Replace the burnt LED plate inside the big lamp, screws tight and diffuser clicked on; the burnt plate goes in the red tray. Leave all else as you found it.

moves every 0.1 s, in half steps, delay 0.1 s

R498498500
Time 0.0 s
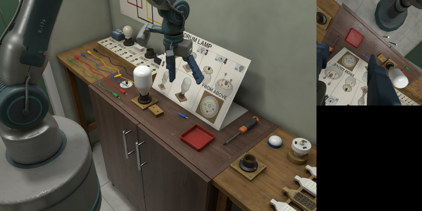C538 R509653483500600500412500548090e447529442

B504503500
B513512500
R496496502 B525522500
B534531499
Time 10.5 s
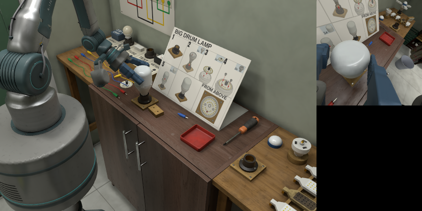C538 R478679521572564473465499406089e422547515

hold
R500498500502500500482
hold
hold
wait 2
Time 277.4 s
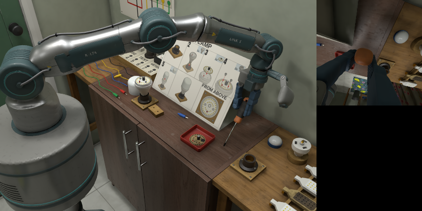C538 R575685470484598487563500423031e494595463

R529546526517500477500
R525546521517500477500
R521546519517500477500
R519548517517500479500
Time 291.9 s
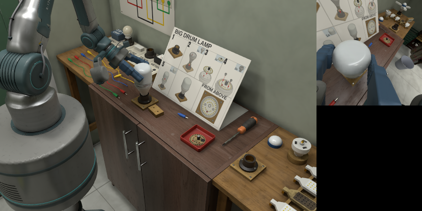C538 R478676521572564473465500406080e421545513

R500508498
R500506498
R498506498
R498508498
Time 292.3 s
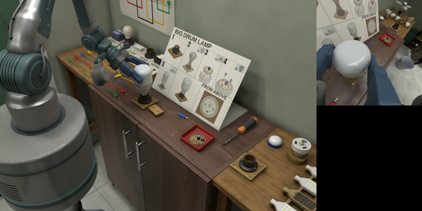C538 R478678521572564473465500406080e422546514

R500508498
R500508500
R500510498
R500512498
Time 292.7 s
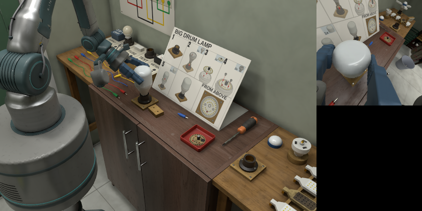C538 R478679521573563473465500406080e422547515

R500516498
R500520500
R500498498500500500500
hold
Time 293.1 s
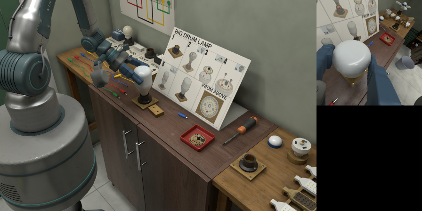C538 R478679521573563473465500406080e422548516

R500498498
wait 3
R500496498502500502500
R500494498
hold
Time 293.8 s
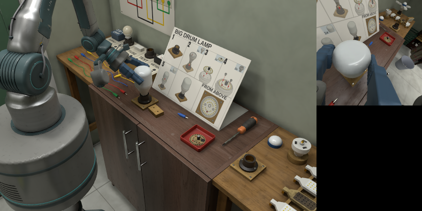C538 R478679521572563473465500406080e422547515

hold
R500496498
R500498498502500500510
hold
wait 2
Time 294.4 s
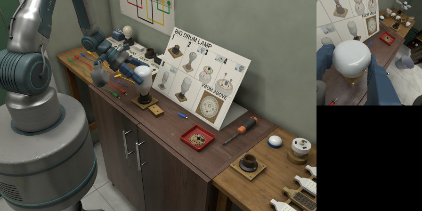C538 R478679521572564473465500406086e422547515

hold
R498498498
R494494498
R482484501
R468472504
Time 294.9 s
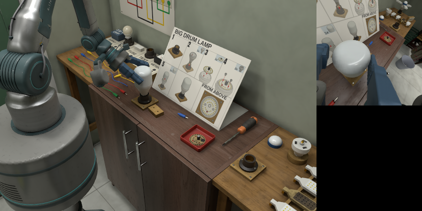C538 R478679521572564473465500406090e422547515

R449454513
R437438521
R429426524
R429422524
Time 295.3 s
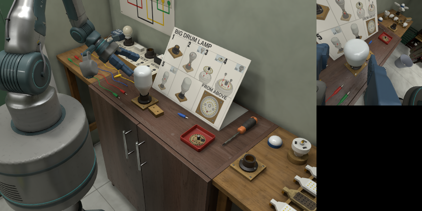C538 R467668525572564474465500406090e413540511

R435422525
R443428521
R457444516
R472464509
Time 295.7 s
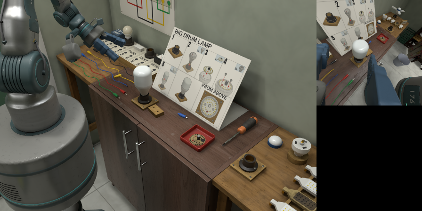C538 R453653530572564474465500406090e402531500

R488482503
hold
hold
hold
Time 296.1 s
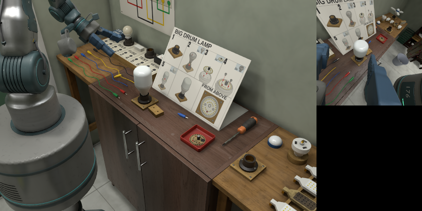C538 R451650531572564473465500406090e400529498

hold
hold
hold
hold
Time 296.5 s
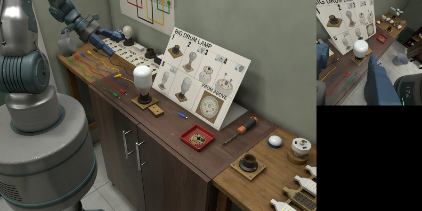C538 R451650531572564473465500406090e400529498

hold
hold
hold
hold
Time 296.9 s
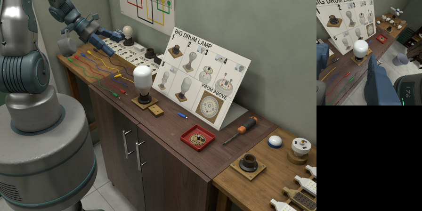C538 R451650531572564473465500406090e400529498

done
